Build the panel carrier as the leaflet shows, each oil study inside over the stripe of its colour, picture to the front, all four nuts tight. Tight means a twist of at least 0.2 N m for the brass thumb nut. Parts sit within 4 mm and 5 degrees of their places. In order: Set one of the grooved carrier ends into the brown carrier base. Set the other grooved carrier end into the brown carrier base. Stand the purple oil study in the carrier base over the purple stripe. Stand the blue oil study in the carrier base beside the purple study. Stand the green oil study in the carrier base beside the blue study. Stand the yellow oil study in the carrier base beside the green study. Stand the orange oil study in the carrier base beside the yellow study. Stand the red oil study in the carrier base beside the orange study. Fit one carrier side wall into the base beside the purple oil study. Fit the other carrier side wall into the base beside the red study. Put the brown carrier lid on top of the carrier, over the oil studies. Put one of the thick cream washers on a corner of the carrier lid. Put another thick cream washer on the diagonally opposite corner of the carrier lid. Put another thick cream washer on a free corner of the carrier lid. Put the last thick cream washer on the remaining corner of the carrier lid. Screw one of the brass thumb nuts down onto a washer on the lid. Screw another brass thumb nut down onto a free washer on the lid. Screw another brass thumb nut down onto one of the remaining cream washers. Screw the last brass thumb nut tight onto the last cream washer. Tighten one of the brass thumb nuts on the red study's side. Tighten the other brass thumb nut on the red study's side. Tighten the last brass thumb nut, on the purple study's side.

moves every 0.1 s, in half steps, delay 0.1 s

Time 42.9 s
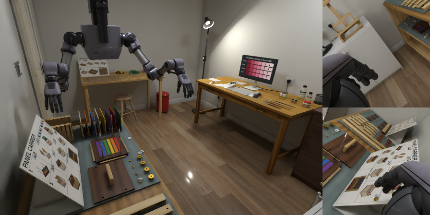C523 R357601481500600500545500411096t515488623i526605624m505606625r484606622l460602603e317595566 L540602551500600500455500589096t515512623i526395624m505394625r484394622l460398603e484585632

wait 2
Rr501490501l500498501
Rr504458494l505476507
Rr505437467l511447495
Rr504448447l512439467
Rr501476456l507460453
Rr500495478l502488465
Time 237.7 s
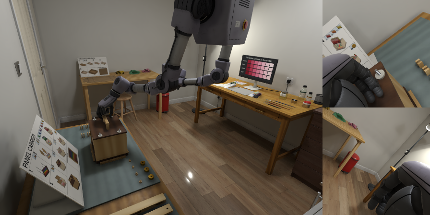C523 R539611618505595532508468594012t515534624i522560625m505561626r489540566l473538560e591561522 L416621493500600500588500548027t512473623i522430625m505430625r489460566l473462559e506558462

L485500527t504498500
L494502531t504501501
L505502529t504504502
L514502524t503507502
L523504512t501508502
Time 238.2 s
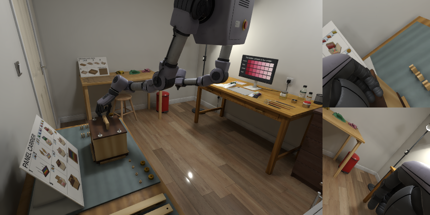C523 R538611618505595532508468594012t515534624i522560625m505561626r489540566l473538560e591561522 L415620500500600500588500548023t517468623i522430625m505430625r489460566l473462560e503556467

L527502503t499509501
L528504493t496510501
L525504484t494510501
L519504473t493508501
L511504466t493503500
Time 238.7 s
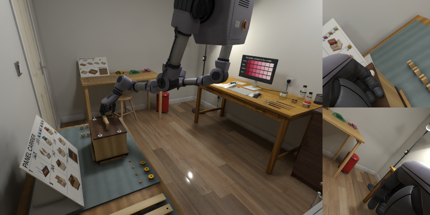C523 R539610619505595532508468594012t515534624i522560625m505561626r489540566l473538560e591561522 L420620500500600501588500548035t520481625i522430625m505430625r489460566l473462560e508558466

L495502471t493498500
L486500478t496495500
L480500488t498494500
L476500495t501493499
L476500506t502494499
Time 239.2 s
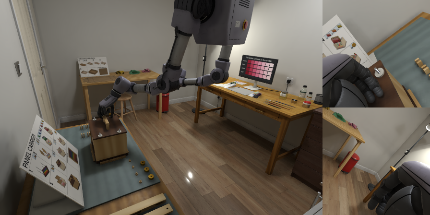C523 R539611618505595532508468594012t515534624i522560625m505561626r489540566l473538560e591561522 L418621493500600500588500548035t510480625i522430625m505430625r489460566l473462560e508559462

L477498517t504494499
L484498525t506495500
L492498532t507498500
L507502533t507502501
L517502527t505505501
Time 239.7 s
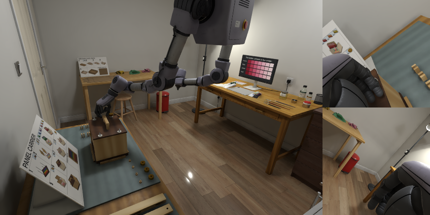C523 R538611618505595532508468594012t515534624i522560625m505561626r489540566l473538560e591561522 L414620498500600500588500548023t514469623i523430625m505430625r489460566l473462560e503556465

L524504514t503508502
L528504505t500509502
L529506495t498510502
L528506484t495510501
L519506473t494509501
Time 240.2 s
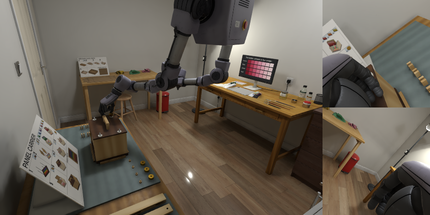C523 R539610619505595532508468594012t515534624i522560625m505561626r489540566l473538560e591561522 L419620500500600501587500548031t522477625i522430625m505430625r489460566l473462560e508558466

L511504466t494505500
L499502469t493499499
L487500477t494494499
L479500487t496491499
L476500495t499491499
